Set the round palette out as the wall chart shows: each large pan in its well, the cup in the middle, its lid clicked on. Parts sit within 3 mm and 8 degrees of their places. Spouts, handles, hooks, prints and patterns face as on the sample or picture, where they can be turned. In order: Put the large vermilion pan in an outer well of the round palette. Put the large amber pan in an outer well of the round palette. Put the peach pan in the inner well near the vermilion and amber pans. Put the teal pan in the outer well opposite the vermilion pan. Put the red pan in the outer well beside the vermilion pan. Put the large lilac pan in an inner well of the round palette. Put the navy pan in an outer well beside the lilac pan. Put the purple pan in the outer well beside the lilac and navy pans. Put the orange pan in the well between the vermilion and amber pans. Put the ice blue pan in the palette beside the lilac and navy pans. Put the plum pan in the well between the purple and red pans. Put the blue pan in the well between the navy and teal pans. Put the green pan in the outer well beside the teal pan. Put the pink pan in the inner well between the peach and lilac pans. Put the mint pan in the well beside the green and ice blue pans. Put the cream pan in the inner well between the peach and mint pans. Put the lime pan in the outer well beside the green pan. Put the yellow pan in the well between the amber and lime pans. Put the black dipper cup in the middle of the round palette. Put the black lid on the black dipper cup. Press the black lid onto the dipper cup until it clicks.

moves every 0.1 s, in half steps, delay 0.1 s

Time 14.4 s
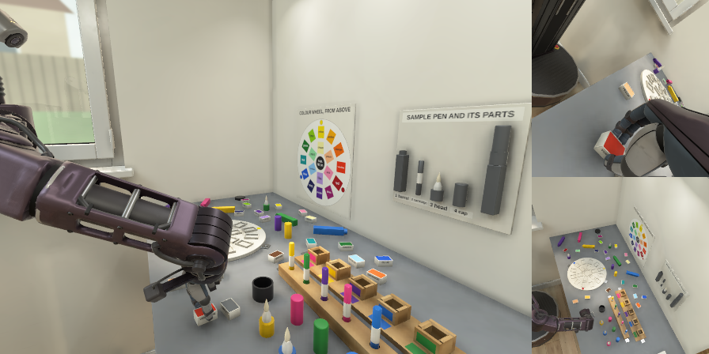C511 R470579354517598510450500586019t513523604i520555605m506555605r492534549l482534544e417510318

R499460554500536500500
R499472554500538500500
R499478556500540500500
R499482556500542500500r500501499
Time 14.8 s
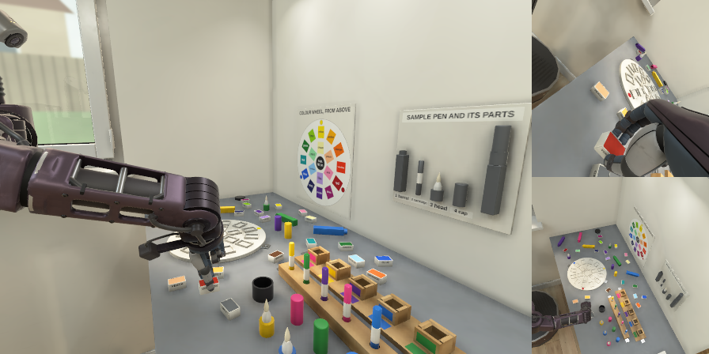C511 R471572363518598506468500595019t513523604i520555605m505555605r492534548l482535543e414509316

R499484558502542500500
R497488558502542500500
R499490558500542500500
R499494558500542500500
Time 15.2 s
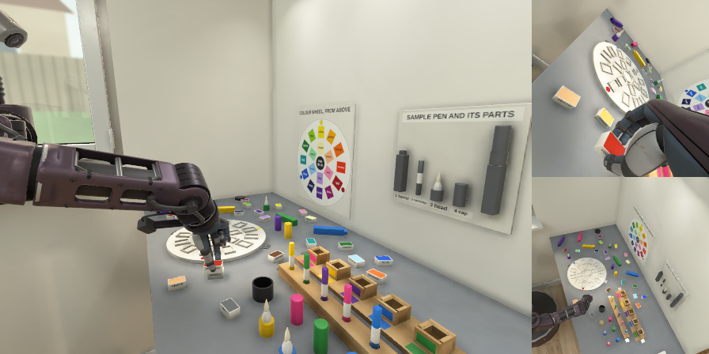C511 R470569375519598500499500600019t513523604i520555605m505555605r492535547l482535543e413508315

R498494560500542500500
R498496560500542500500
R498496560500540500500
R499500558500540500500
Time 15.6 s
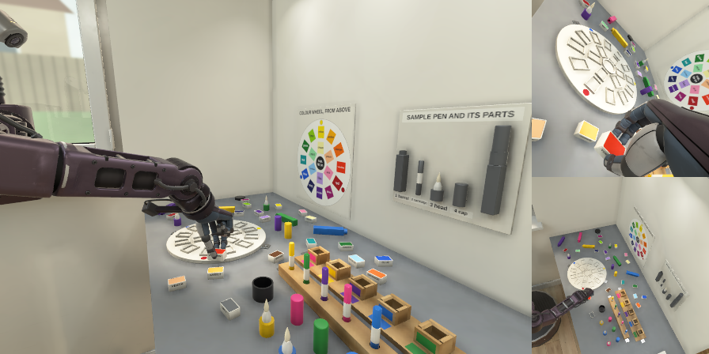C511 R471568386519598494527501596019t513523604i520555605m505555605r492535547l482535543e417508318

R500498558502542500500
R500498558502544500500
R500500558502544500500
R500504560500542498500
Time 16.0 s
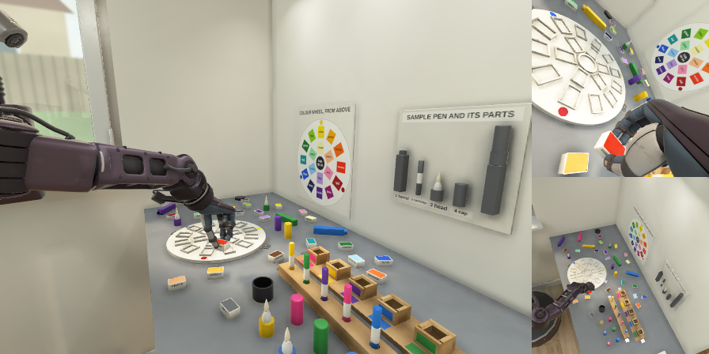C511 R471568397516598490553500585019t513523604i520555605m505555605r492535547l482535543e424510325

R500506560500542498500
R500510558500542500500e546504561
R499512556500542500500
R499518552500540500500
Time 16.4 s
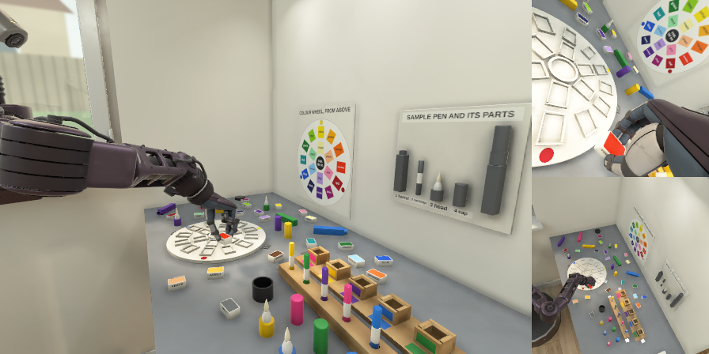C511 R471570409512598486574500567019t513523604i520555605m505555605r492535547l482535543e433511337

R500526546500540500500
R499526534500534500500
R498522520500524498500
R497514510500514498500
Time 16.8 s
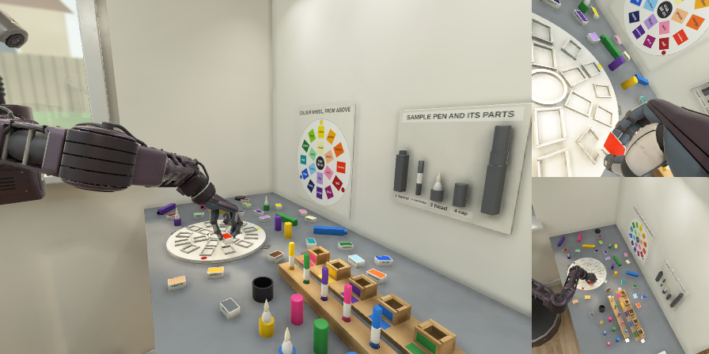C511 R471575417508598483588500547019t513523604i520555605m505555605r492535547l482535543e439515348

hold
hold
hold
R500502502
R502506504
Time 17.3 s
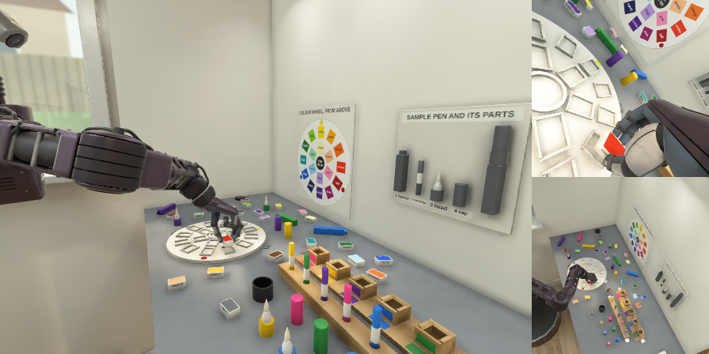C511 R471576417508598483590500543019t513523604i520555605m505555605r492535547l482535543e439515349

R501510506
R499512506
R498512504
R498512502
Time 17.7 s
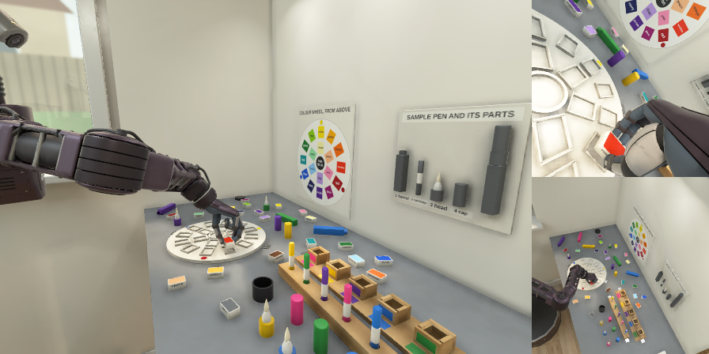C511 R471578418508598483590500543019t513523604i520555605m505555605r492535547l482535543e439516350

R498512500502500500500
R498510500
R498506500
R498506502t500511497i499495498m500495498r500501500
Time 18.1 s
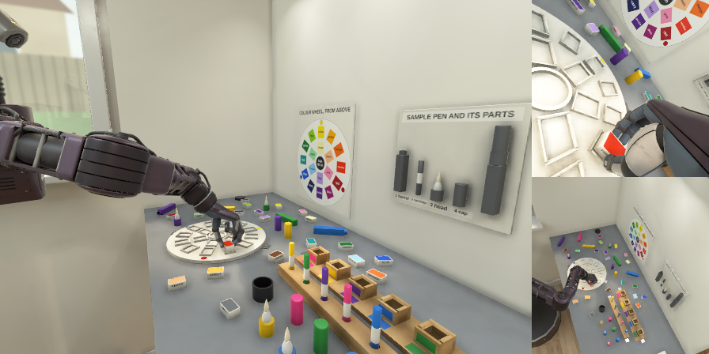C511 R471581418508598484590500543019t513523604i520555605m505555605r492535547l482535543e439517350

Rt500504499i500498499m500498499r500501500
R498502502t500499500i500501500m500501500r500499500
Rt500497500i500503500m500503500r500499500
Rt500495500i500505500m500505500
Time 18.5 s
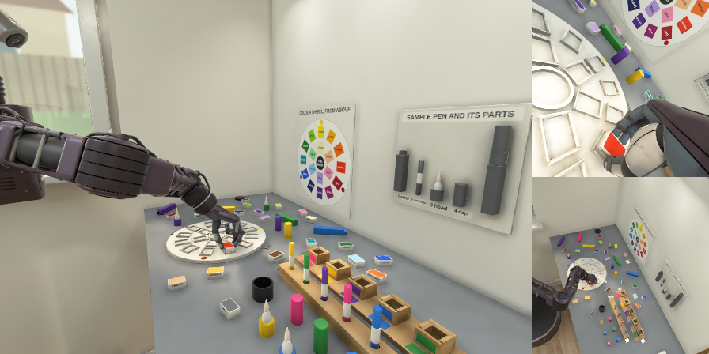C511 R471581418508598484590500543022t512521604i520556605m505556605r492535547l482535543e439518350

Rt500493500i500508500m500508500r500500503l500500501
R500500500t500495500i500506500m500506500r500499503l500498505
Rr500499506l500499503
R498492500
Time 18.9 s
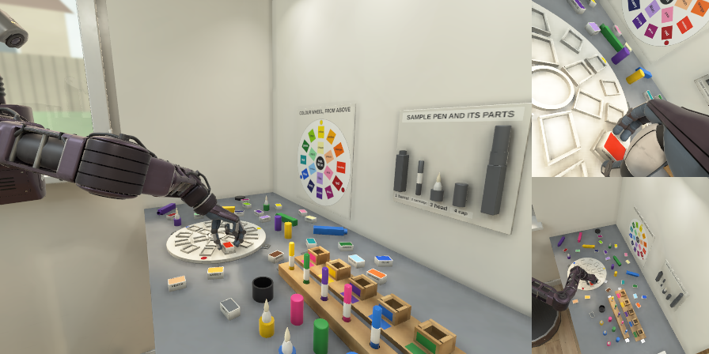C511 R471582418508598484590500543036t512515604i520563605m505563605r492534550l482533546e439518350

R496480498l501499502
R496468484502502500500t500494500i500506500m500506500r500500502l501499503
R494464459506506503500
R492470439514512505500
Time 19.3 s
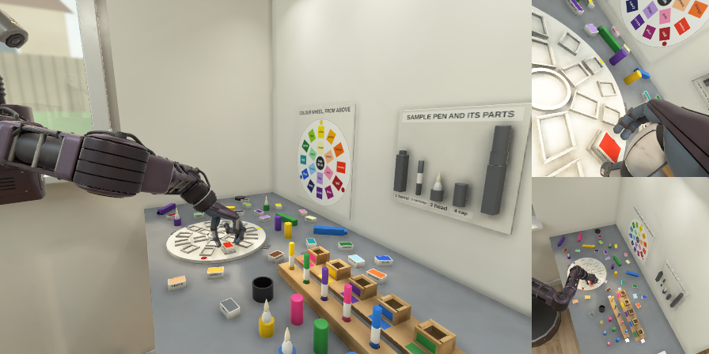C511 R471578416508598484591500542042t512512604i520567605m505567605r492534554l482532549e438515346

R490482433521520508500l500500501
R492492433525524510500
R492496435527526511500r500500501
R492498437527526509500
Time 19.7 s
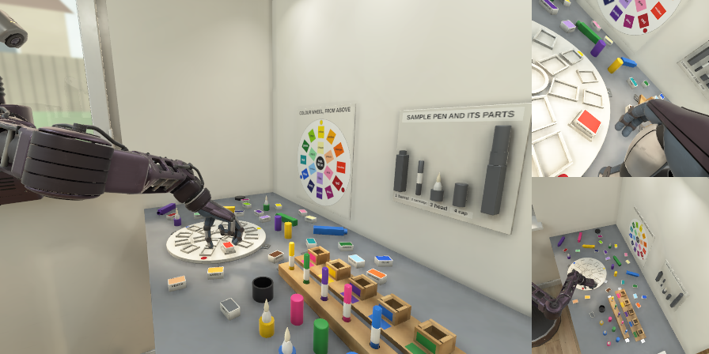C511 R469574403501600498595500530048t512509604i520569605m505570605r492534555l482532550e430513331

R492500439527524507500
R493502449524520504500
R493504463518514504500
R496504482510508501500
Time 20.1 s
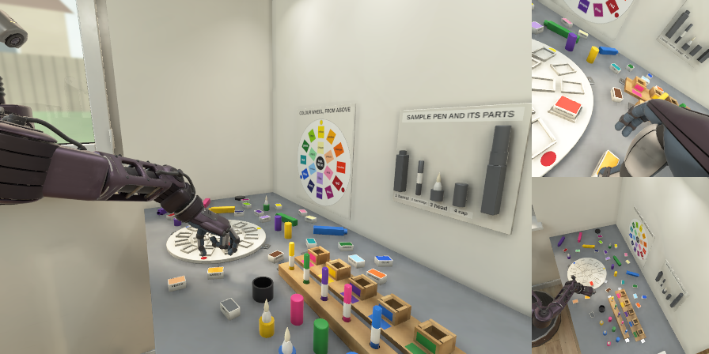C511 R468575393498599516599500515048t512509604i520569605m505570605r492534556l482532550e421510321

R497504494504504500500
hold
R500500502
hold
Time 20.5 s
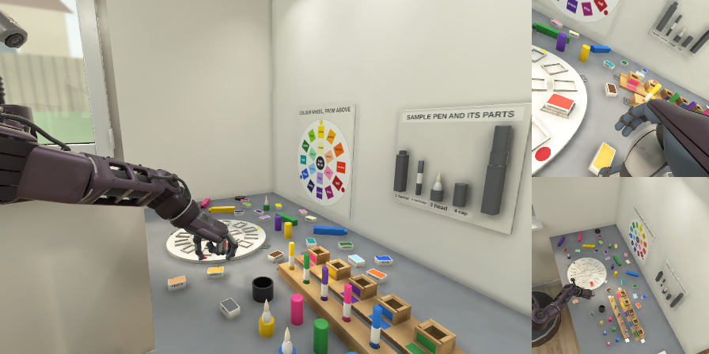C511 R468575391498598519599500512048t512509604i520569605m505570605r492534556l482532550e420510321

R500500502
R498510502
R498520500
R500530500
R500532500
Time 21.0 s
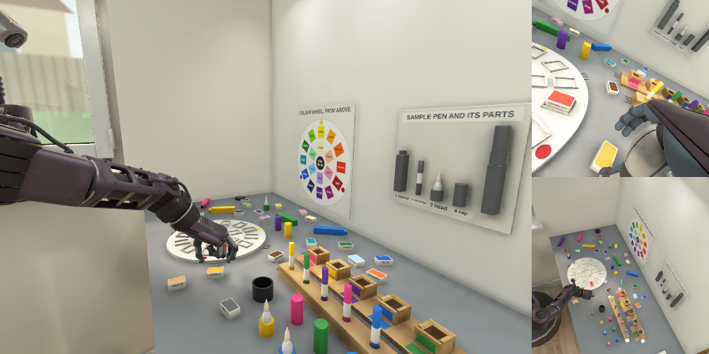C511 R468578391498598519599500512048t512509604i520569605m505570605r492534556l482532550e421511321

R500528502
R498524502t500505500i500495500m500495500
R498516502
R500510502t500505500i500495500
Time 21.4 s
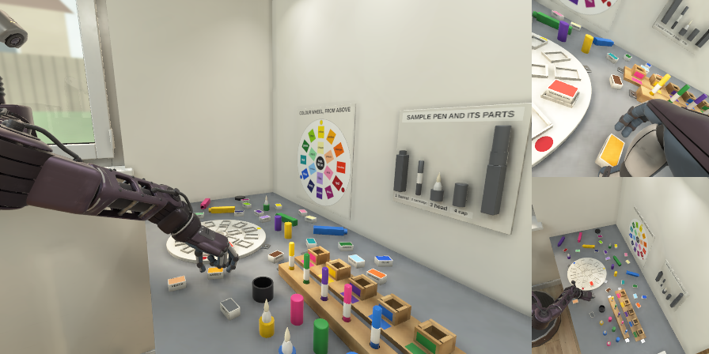C511 R468583391498598519599500512044t512511604i520567605m505567605r492534556l482532550e422512323

Rt500504500i500495500m500496500
Rt500504500m500496500
Rt500504500i500496500m500496500
Rt500499500i500501500m500496500
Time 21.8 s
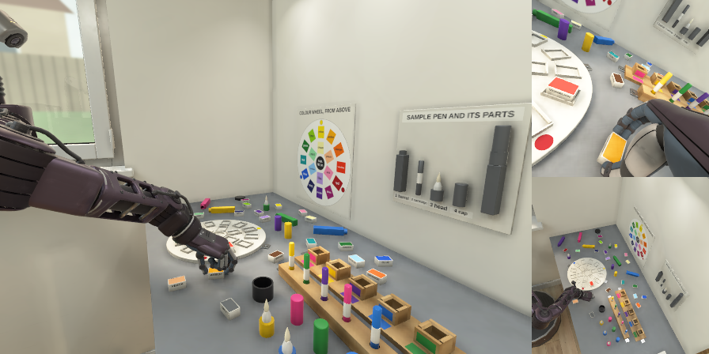C511 R468584391498598519599500512034t512515604i520562605m505562605r492534556l482532550e422512323

Rt501502500i500499500m500499500
R498492502t501508499i500497500m500498500r500500499l500500499
R498478502t501515497i499494499m500496498r500500497l500500498
R504458516500502500500t501516497i499493499m500494498l501500498
